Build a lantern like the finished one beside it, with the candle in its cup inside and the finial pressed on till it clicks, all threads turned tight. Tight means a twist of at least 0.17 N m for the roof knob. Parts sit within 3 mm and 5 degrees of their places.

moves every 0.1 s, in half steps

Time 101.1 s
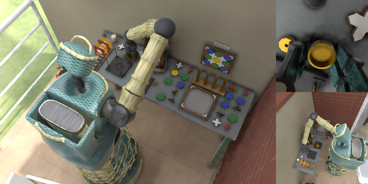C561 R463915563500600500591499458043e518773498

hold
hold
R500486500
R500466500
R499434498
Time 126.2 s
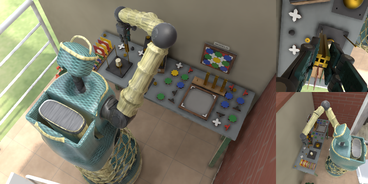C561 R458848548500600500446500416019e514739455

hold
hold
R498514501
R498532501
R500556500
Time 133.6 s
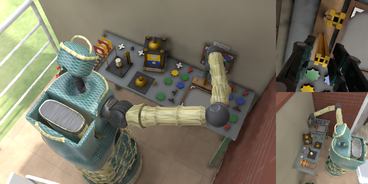C561 R593885496500600500451500413034e573797382

R498504501
hold
R499500498500500500475
hold
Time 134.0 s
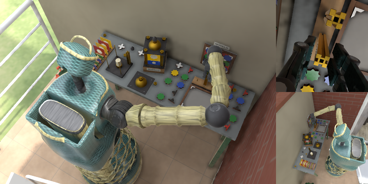C561 R593885496500600500451500413026e573797382

R498500501
hold
hold
hold
R499486498
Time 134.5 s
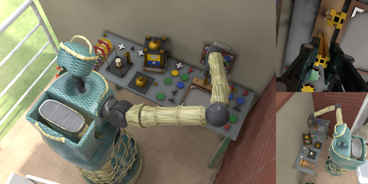C561 R593885497500600500451500413019e573797382

R498470501
R498448501
R497432500e490482490
R497412500e487478490
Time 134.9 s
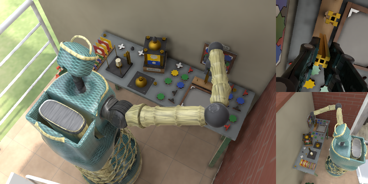C561 R593875497500600500451500413019e572794380

R498398501e485470494
R498390501e482464496
R498390501e482462499
R498390501e483466501
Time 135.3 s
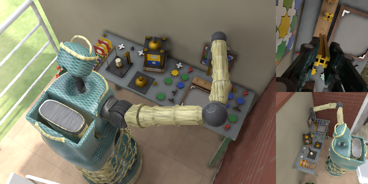C561 R593855496500600500451500413019e568788379

R496390501e492484503
R488394504e493484508
R476402511e485468514
R450418521e479456519
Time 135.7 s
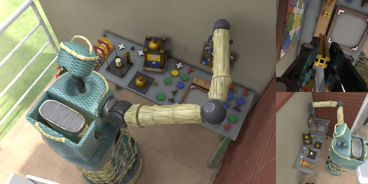C561 R592831497500600500451500413019e566782380

R425440531e477454523
R406466538e480456526
R399486543e481460528
R398498542500502500500e493478533
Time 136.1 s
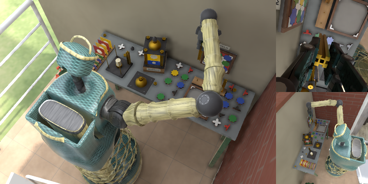C561 R572820505501600500451500413019e561772386

R398500542e501492537
R396502543e495482539
R395500544e483466544
R393498545501502502500e476460547
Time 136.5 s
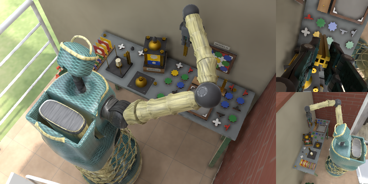C561 R550819514501600500450500413019e559767394

R395500544e471458548
R396500543e471458551
R396500543e468458553
R396500543e465460555
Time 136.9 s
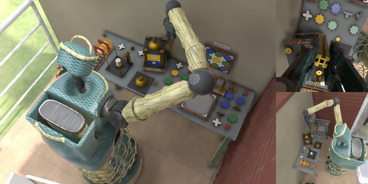C561 R528819524501600500449500414019e552758406

R396500543501502502500e462462558
R396500543e458460560
R396500543e455462563
R395500544e454464564
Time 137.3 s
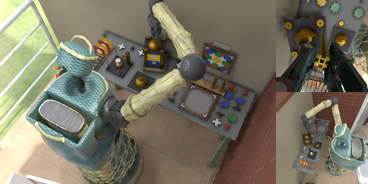C561 R506818533501600500448500414019e542749419

R396500546501502502500e452468565
R398500544e448470566
R398500544e445472566
R396498543e442474566
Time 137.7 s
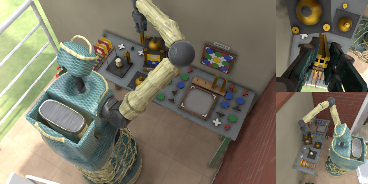C561 R486818541501600500448500415019e531742433

R396500543e440476567
R398500544501502502500e439480565
R398500544e436482565
R398498544e434486565
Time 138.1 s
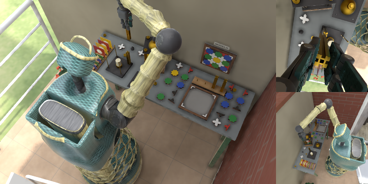C561 R461818551500600500447500415019e517737447

R399502543e434488562
R410512537501502502500e440494557
R425522533e449500552
R444536526
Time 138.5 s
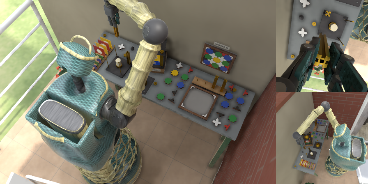C561 R441820559500600500446500416019e504735460

R459548519
R474558513
R483564508
R492566503
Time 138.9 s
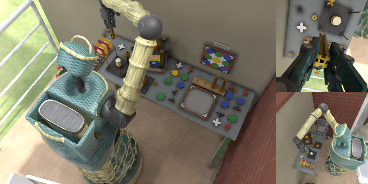C561 R435831562500600500446500416019e499737467

R497564500500500500500e501514524
R500554500
R500542500
R500522500
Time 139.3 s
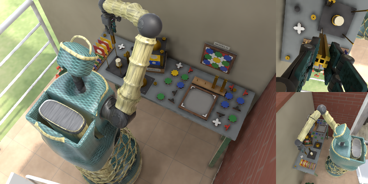C561 R434843563500600500446500416019e499739472

hold
hold
R500502500
R500502500
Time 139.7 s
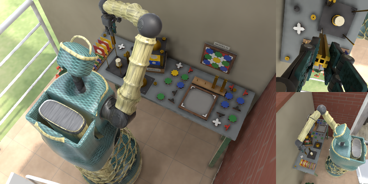C561 R434844563500600500446500416019e499739472

hold
R502502499
hold
hold
hold
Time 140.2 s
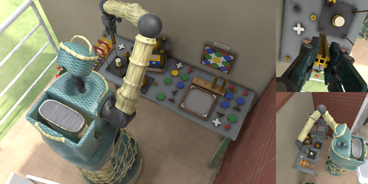C561 R435844563500600500446500416019e499739472

R499510498
R499518498
R500522500
R500520500
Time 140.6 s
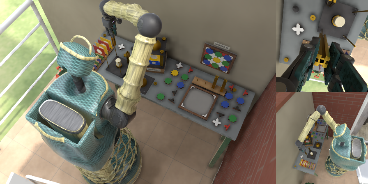C561 R435848562500600500446500416019e498740473

R500512500
hold
hold
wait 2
R500516500
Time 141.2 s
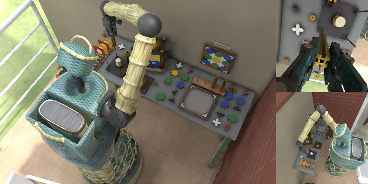C561 R435849562500600500446500416019e498740474

R500532500
R500554500498500501500
R500572500497500500500e499522534
R499582498e497526538
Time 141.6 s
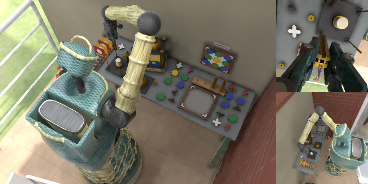C561 R435862562500600499446499416019e498743479

R499582498
R499580498
R500576497498500501500
R502564499
